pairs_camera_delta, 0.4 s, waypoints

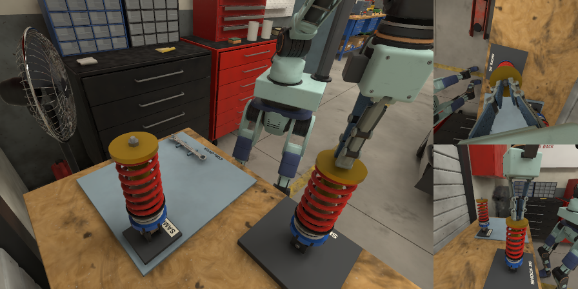R 230 16 395, -4 81 59, -33 55 -77, 16. Base. Camera 552, 5 -81 -59

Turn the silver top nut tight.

position x=+2 y=+1 z=-1 rotation rx=-2.2 ry=+36.1 rz=+26.5 grip=-16 | base forward=+0 left=+0 turn_left=+0.0
